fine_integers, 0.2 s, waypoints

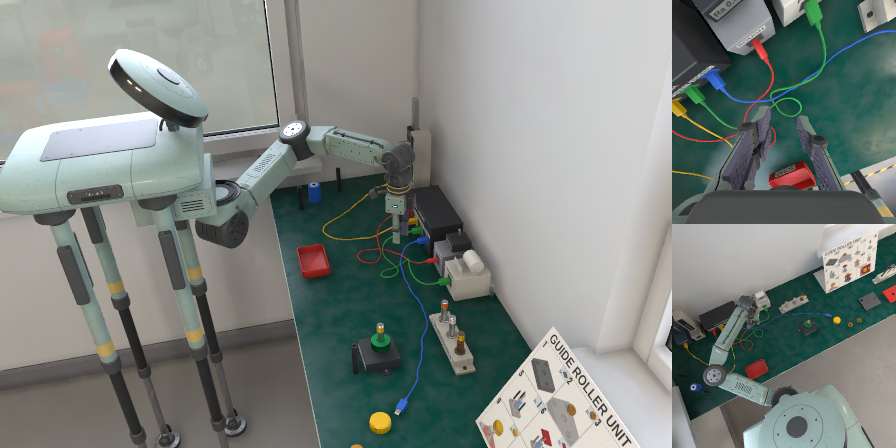R 718 -36 153, 0 0 -100, -51 -86 0, 34. Base. Camera 325 -1430 1175, 12 82 -56, 98 -19 -6
71843,-3586,15302,-30267,8303,-1,3412,0,0,0

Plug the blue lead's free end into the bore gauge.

70450,-8940,15102,-29332,11166,-5,3412,-15,-29,-2
